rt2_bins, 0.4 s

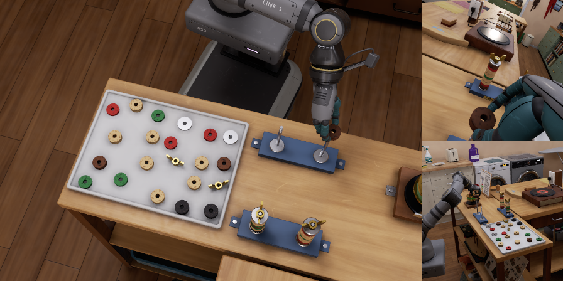R 426 398 164, 1 37 -93, 100 -2 0, 16, tips 13 20 104, 13 59 105, 5 37 56. Base. Camera 920 394 1107, -35 -20 -92, -45 89 -2

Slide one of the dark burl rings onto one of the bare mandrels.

0 127 127 111 128 128 128 252 128 128 128 128 128 128 128 128 128 128 128 128
